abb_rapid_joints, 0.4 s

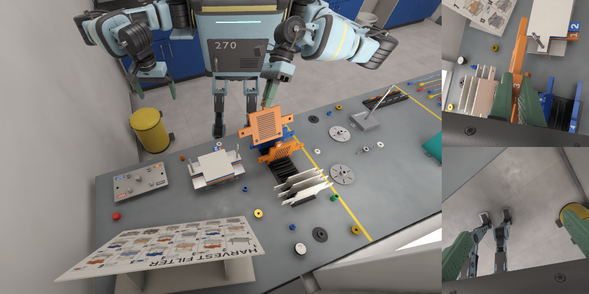R joints 117 61 -82 118 99 -100 58, 419 -290 240, 0 0 -100, 0 -100 0, 110. L joints 107 39 -72 126 59 -85 9, 500 92 279, 61 -25 -75, -78 -34 -53, 9. Torso joints 449. Base. Camera 985 -10 726, -57 -6 -82, -5 100 -4
T_ROB_R: MoveAbsJ [117.2,61.3,-81.8,118.3,98.8,-100.1,57.8], vmax, fine, tool0;
T_ROB_R: g_MoveTo 110.0;
T_ROB_L: MoveAbsJ [107.3,38.9,-71.9,125.6,59.4,-85.0,8.9], vmax, fine, tool0;
T_ROB_L: g_MoveTo 9.3;
Set_torso [449.3];
Set_base [0.0,0.0,0.0];

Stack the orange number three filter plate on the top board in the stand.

T_ROB_L: MoveAbsJ [107.5,30.1,-81.2,129.2,37.2,-91.6,14.7], vmax, fine, tool0;
T_ROB_L: g_MoveTo 0.0;
Set_base [-0.1,0.2,0.0];
